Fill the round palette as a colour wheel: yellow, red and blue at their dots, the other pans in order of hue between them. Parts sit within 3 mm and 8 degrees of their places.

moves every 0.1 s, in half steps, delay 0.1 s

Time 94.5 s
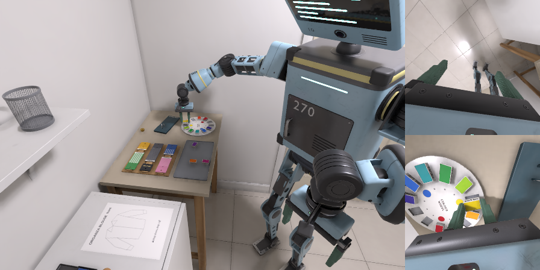C535 R469686560501600500400501506035e537595559 L561626322500600500446500584110e637570310

hold
R500500500
hold
R500508500
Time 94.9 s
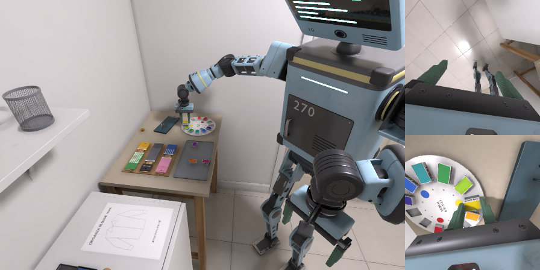C535 R469687560500600500400500506035e537595559 L561626322500600500446500584110e637570310

R499516498
R499518498
R498516501500500500511
R499510503
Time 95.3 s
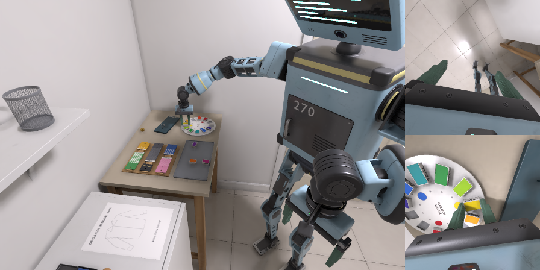C535 R469690560500600500400500506035e537597558 L561626322500600500446500584110e637570310

R500506500
hold
hold
hold
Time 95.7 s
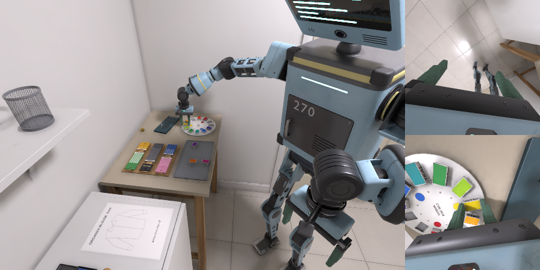C535 R469691560500600500400500506038e536599558 L561626322500600500446500584110e637570310

hold
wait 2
R500480500
R502462495500500500504
R510464472500502500500
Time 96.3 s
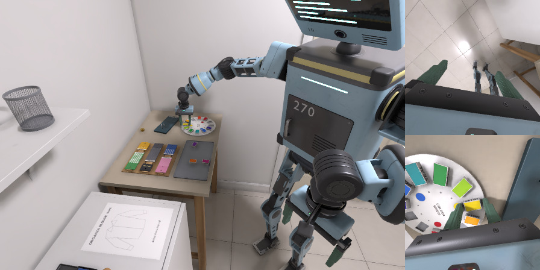C535 R469689560500600500400500506046e537598558 L561626322500600500446500584110e637570310

R520478446499506498500
R529484420500506500500
R534486404500504500500
R536488398500504500500
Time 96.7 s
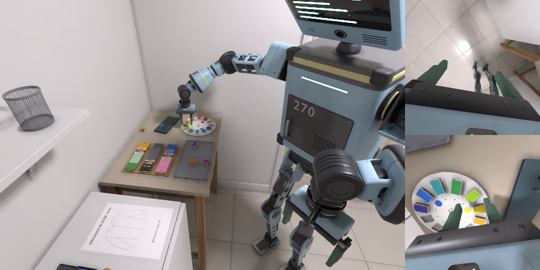C535 R473683549500600500400500509050e538591562 L561626322500600500446500584110e637570310

R536490398498506501500
R536494398497506499500
R536496398499506498500
R537498398500506500500
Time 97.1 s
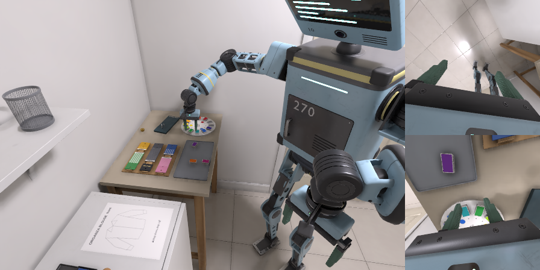C535 R481681526500600500401500513050e538590562 L561626322500600500446500584110e637570310

R537498398500504500500e482526480
R536500398500504500500
R536502398500506500500
R537506398499506498500
